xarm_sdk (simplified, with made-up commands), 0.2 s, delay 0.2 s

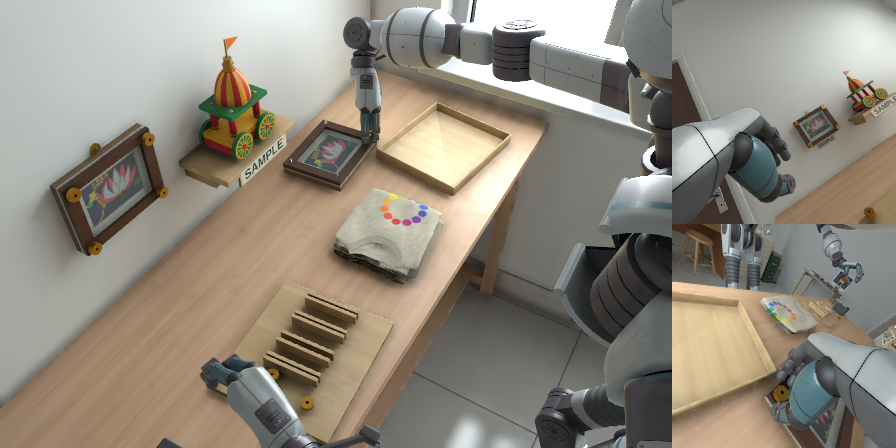R 798 -427 55, 0 -1 -100, -49 87 0, 36, tips 21 30 154, 34 86 155, 9 86 155. L 534 472 247, 75 -15 -64, -63 13 -77, 24, tips 21 -35 153, 30 -80 155, 6 -80 155. Base. Camera 115 820 1112, 38 -60 -71, -85 -53 -1
right.set_servo_cartesian([797.7, -427.2, 55.1, -179.9, -0.4, -150.8])
right.set_gripper_position(258)
right.move_thumb(21.1, 29.7, 153.7)
right.move_index(34.0, 86.2, 154.7)
right.move_middle(9.0, 86.3, 154.8)
left.set_servo_cartesian([533.5, 471.8, 247.3, -129.9, 0.0, -101.7])
left.set_gripper_position(175)
left.move_thumb(21.4, -35.3, 153.3)
left.move_index(30.2, -79.9, 154.5)
left.move_middle(6.2, -80.4, 154.7)
base.move(0.0, 0.0, 0.0)

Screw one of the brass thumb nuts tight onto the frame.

right.set_servo_cartesian([797.5, -428.7, 53.0, -179.9, -0.4, -151.3])
right.set_gripper_position(134)
right.move_thumb(21.2, 40.3, 153.7)
right.move_index(34.0, 76.7, 154.7)
right.move_middle(9.0, 75.9, 154.8)
left.set_servo_cartesian([533.6, 471.8, 247.3, -129.9, 0.0, -101.7])
left.set_gripper_position(174)
left.move_thumb(21.3, -34.9, 153.3)
left.move_middle(6.2, -80.5, 154.8)
base.move(-0.1, 0.0, 0.0)
